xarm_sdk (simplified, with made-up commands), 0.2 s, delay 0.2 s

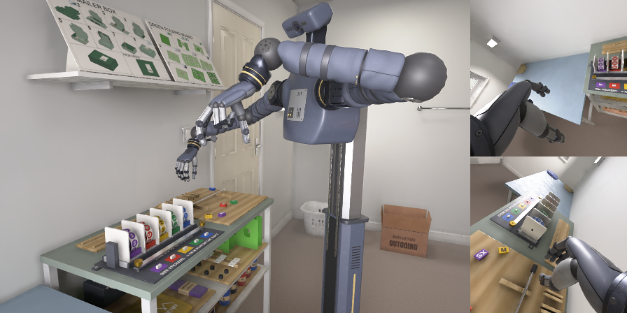R 456 -364 170, -4 4 -100, 71 70 0, 34, tips 15 24 124, 21 72 126, 4 74 125, -12 74 122, -27 73 109. L 481 328 415, 0 0 -100, -100 0 0, 90, tips 15 6 124, 24 -99 125, 7 -99 125, -10 -40 66, -21 -39 60. Base. Camera 678 1040 492, -29 -94 -16, -95 30 0
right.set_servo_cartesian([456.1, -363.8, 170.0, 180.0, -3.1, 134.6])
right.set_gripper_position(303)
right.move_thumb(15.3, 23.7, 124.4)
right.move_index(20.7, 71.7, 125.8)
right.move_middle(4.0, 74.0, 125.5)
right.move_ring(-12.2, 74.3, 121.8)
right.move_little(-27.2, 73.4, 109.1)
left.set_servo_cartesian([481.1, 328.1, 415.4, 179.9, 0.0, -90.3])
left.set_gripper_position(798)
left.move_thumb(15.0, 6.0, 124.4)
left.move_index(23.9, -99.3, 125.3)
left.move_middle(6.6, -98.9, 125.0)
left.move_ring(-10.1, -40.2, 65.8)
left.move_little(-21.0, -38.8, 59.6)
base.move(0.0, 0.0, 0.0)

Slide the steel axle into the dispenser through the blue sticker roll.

right.set_servo_cartesian([440.4, -384.2, 141.7, 179.3, -4.7, 161.3])
right.set_gripper_position(192)
right.move_thumb(15.3, 31.9, 122.4)
right.move_index(20.7, 63.1, 123.7)
right.move_middle(4.0, 68.6, 124.5)
right.move_ring(-12.2, 69.3, 121.8)
right.move_little(-27.3, 70.9, 109.1)
left.set_servo_cartesian([481.1, 328.0, 415.4, 180.0, 0.0, -90.3])
left.set_gripper_position(797)
left.move_thumb(15.1, 5.9, 124.4)
left.move_index(23.8, -99.1, 125.3)
left.move_middle(6.6, -99.1, 125.0)
left.move_ring(-10.1, -40.6, 65.3)
left.move_little(-21.4, -39.0, 59.4)
